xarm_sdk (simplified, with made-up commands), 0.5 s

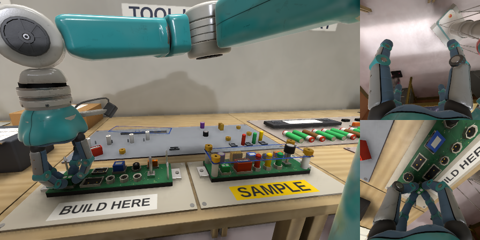R 440 -90 883, 1 0 -100, -69 72 0, 12, tips 0 -12 121, 14 0 122, 0 13 121, -14 0 122. L 311 399 1148, 0 0 -100, 0 -100 0, 126, tips 0 73 123, 73 0 123, 0 -73 123, -73 0 123. Base. Head -46 17. Camera 142 -67 1056, 67 -69 -29, -72 -70 0
right.set_servo_cartesian([439.7, -89.5, 883.4, -179.9, 0.4, -136.2])
right.set_gripper_position(78)
right.move_thumb(0.0, -12.4, 121.1)
right.move_index(14.5, 0.0, 121.9)
right.move_middle(0.0, 12.6, 121.4)
right.move_ring(-14.1, 0.0, 122.0)
left.set_servo_cartesian([311.4, 398.5, 1148.2, -180.0, 0.1, -0.1])
left.set_gripper_position(850)
left.move_thumb(0.0, 72.7, 123.1)
left.move_index(72.8, 0.0, 123.1)
left.move_middle(0.0, -72.8, 123.1)
left.move_ring(-72.8, 0.0, 123.1)
base.move(0.0, 0.0, 0.0)
head.move(-45.8, 17.0)

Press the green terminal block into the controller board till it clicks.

right.set_servo_cartesian([438.9, -89.7, 895.4, -179.9, 0.4, -136.2])
right.set_gripper_position(136)
right.move_thumb(0.0, -16.3, 122.2)
right.move_index(17.1, 0.0, 123.0)
right.move_middle(0.0, 16.9, 122.5)
right.move_ring(-17.6, 0.0, 123.1)
left.set_servo_cartesian([311.5, 398.5, 1148.2, -180.0, 0.1, -0.1])
